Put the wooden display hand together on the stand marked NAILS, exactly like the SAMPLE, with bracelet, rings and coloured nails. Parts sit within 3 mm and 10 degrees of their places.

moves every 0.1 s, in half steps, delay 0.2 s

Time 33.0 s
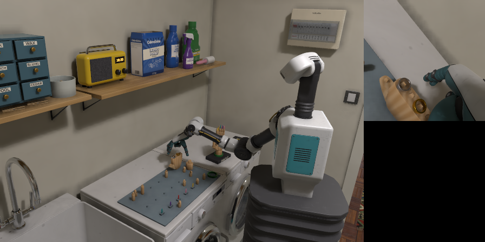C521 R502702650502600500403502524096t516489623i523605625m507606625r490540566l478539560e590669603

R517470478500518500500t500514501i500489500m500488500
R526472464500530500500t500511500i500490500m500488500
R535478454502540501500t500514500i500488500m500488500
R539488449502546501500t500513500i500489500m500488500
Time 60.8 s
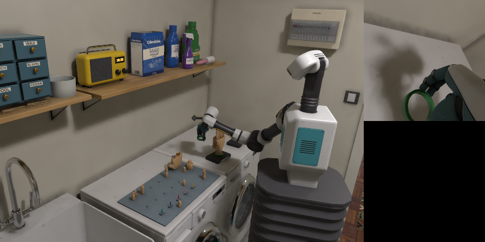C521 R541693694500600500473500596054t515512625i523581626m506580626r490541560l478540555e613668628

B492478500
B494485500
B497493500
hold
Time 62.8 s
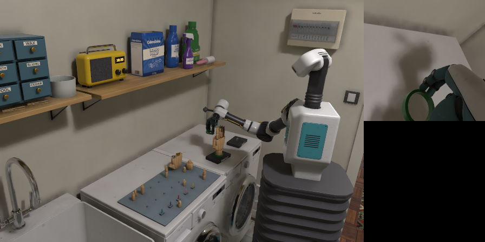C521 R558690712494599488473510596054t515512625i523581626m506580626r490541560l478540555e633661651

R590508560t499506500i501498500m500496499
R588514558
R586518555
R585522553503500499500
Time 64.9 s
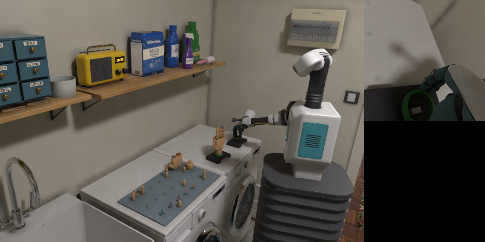C521 R610714748501600501472500596054t515512624i524581626m506580625r490541560l479540554e664644660

Rt500508500m500496500r499501499l500500499
R501494496i500497500
Rt500506499
Rr500500499
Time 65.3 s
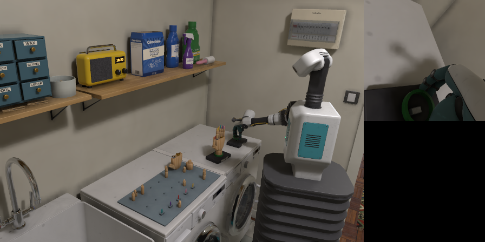C521 R610714748501600501472500596054t515512625i524581626m506580625r490542560l479540554e664644660

Ri500498500m500496499
Rt499505500m500497499
Rt499504500r500500501l500500501
R501498491t499503500i500499499m500498499r500500502
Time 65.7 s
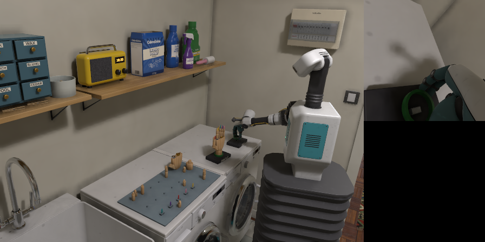C521 R610714748501600501472500596054t515512624i524581626m506580626r490542559l479540554e664644660

R502506487503500499500t500504500l500500502
R502510487t501506500m500497500l501500501
R501514491t501508500i499498501r500500499l501500500
R501510496i499497500m500496499r500500498l500501498
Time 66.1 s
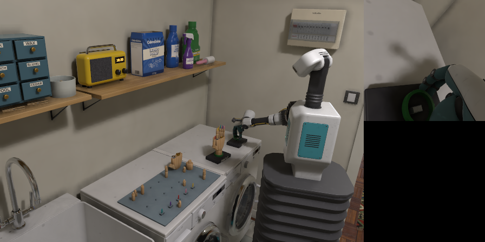C521 R610715747501600501472499596054t515511624i524581625m506580625r490542561l478540555e665644660

R501506496
R499500497
Rt500506499
hold
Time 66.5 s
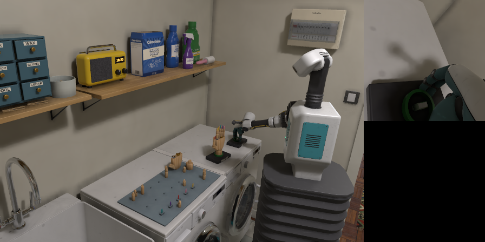C521 R610718746501600502472499596053t515512625i523581625m506580625r490542559l478541554e664647659

R501496496i500498500
hold
Rt500505500m500498500
Rt500501500i500499500m500499500
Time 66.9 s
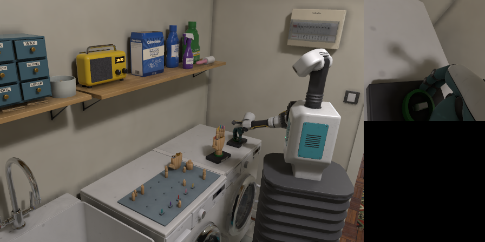C521 R610718746501600502472499596054t515512624i523581625m506580625r490542559l478541553e664648658

R501494496t500499500i500501500m500501500
Rt500497500i500503500m500503500
Rt500495500i500505500m500505500
R499494497t500493500i500507500m500508500r500500502l500500502
Rt500495500l500500503
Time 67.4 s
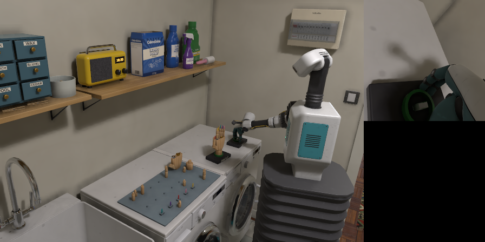C521 R610718746501600502472499596058t515509624i524583625m506582625r490542559l478541553e664647659

Rl501498504
Rr500500502
Rl501499503
Rr500500502
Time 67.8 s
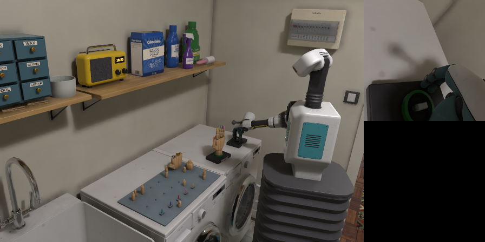C521 R610718746501600502472499596070t515504624i524589625m506589625r490541561l478540557e664647659

Rr500500502
Rr500500502
hold
Rr500499501
Rr500499501
hold
R503496499 B501502500
R508496506 B502505500
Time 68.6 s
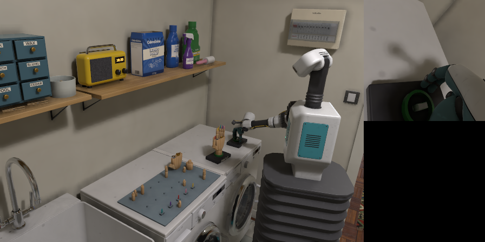C521 R610718746501600502472499596071t515503624i524589625m506589625r490540565l479539559e664647659

R511494509 B503508500
R510492514 B503510500
R512492515 B504512500
R515496517 B505512500
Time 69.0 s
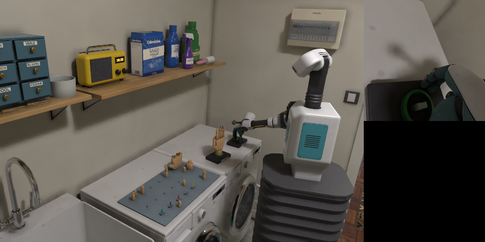C521 R610718746501600502472499596071t515503624i524589625m506589625r490540566l479539559e662647657

R515498517 B504512500
R512498515 B503510500
R511496509 B503508500
R508494506
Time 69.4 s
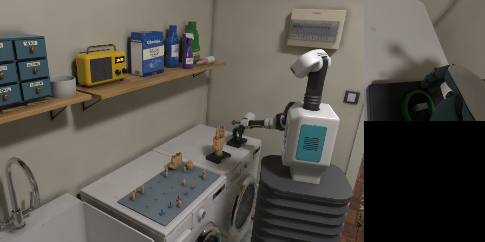C521 R610718746501600501472499596071t515503624i524589625m506589625r490540566l479539559e655649653

B501501500
hold
hold
hold
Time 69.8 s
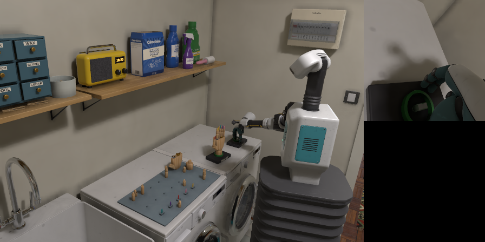C521 R610718747501600502472499596071t515503624i524589625m506589625r490540566l479539559e651649651

hold
hold
hold
hold
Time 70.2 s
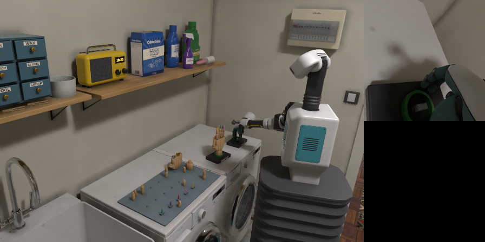C521 R610718746501600502472499596071t515503624i524589625m506589625r490540566l479539559e652649651

R501478496
R501458496t500506500i500495500m500495500
R501434496
R497424493t500506500i500495500m500495500
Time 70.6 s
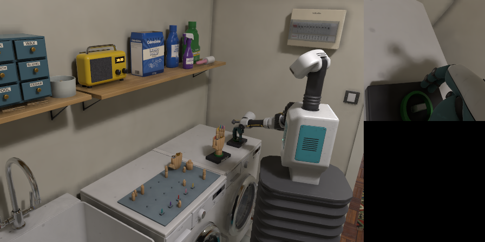C521 R610716747501600502472498596070t515504624i524589625m506589625r490540566l479539559e652648651

R481426490t500505500m500498500
R459436485500502500500t500501500i500499500m501500500
R444450482500504500500m501499500
R436464481500504500500t500499500
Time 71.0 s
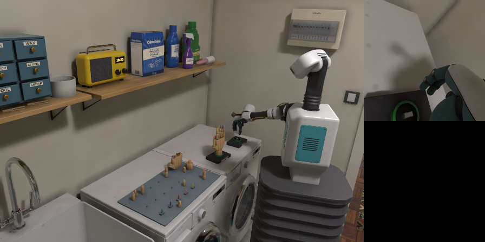C521 R607702746501600502473498596057t515511624i524583625m506584625r490540566l479539559e659634656

R429476477497504501500
R424478474498504499500
R416478468500504500500
R409480464500506500500
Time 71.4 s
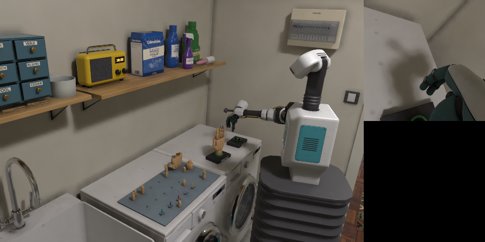C521 R593696743501600501476499597058t515510624i524583625m507583625r490540566l479539559e653640655

R404480456500506500500
R401480451500506500500
R405482447500506500500
R410486443500508500500
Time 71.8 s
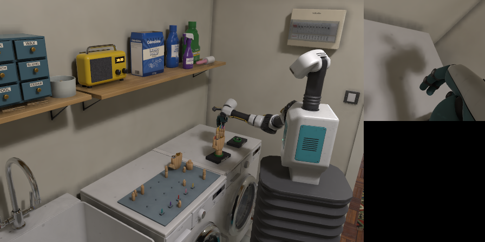C521 R574692735501600501480499598058t515510624i524583625m507583625r490540566l479539559e635652650

R413486435500508500500
R417486430500506500500
R422488427502506501500
R428490421500508500500
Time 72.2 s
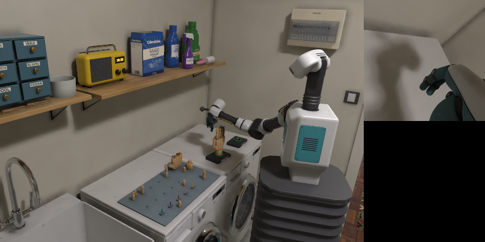C521 R554690723501600501485500599058t515510624i524583625m507583625r490540566l479539559e616657643

R434490415500508500500
R438490413500508500500
R444494408500506500500
R449494404499506502500
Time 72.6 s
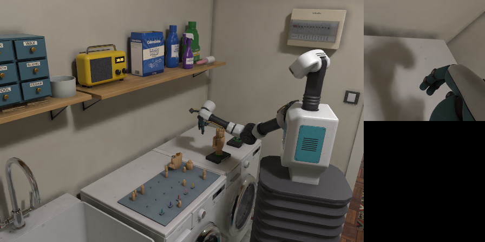C521 R539688706501600501490499600058t515510624i524583625m507583625r490540566l479539559e603660633

R456496399499506502500
R462496398500508500500
R467498397498508499500
R470500394498506499500
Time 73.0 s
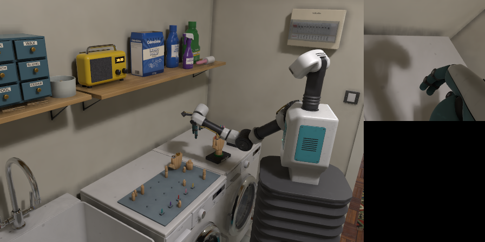C521 R528687686500600501495499600058t515510624i524583625m507583625r490540566l479539559e594665621

R475502392500506500500
R482504392500506500500
R486508390499506502500
R490518395497506501500
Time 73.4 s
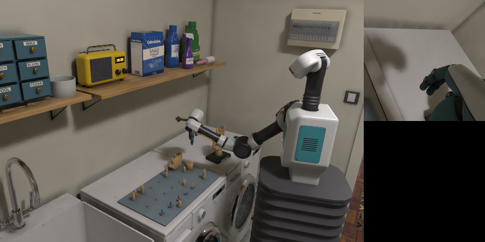C521 R522688665500600501501499600058t515510624i524583625m507583625r490540566l479539559e589669606

R495544425498504499500
R499566454
R502566479
R502546494
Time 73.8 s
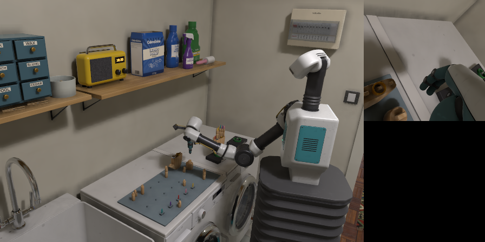C521 R520697646500600500504500600058t515510624i524583625m507583625r490540566l479539559e589674590

R501524498
R502510497
hold
R501498496
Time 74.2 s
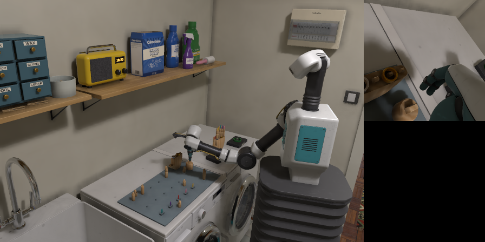C521 R520705645500600500504500600058t515510624i524583625m507583625r490540566l479539559e591676589

hold
R501496498
hold
hold
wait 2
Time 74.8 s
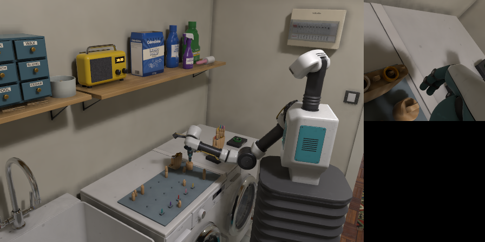C521 R520705645500600500504500600058t515510624i524583625m507583625r490540566l479539559e591676589

R503498499
hold
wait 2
R500510500
R499524502
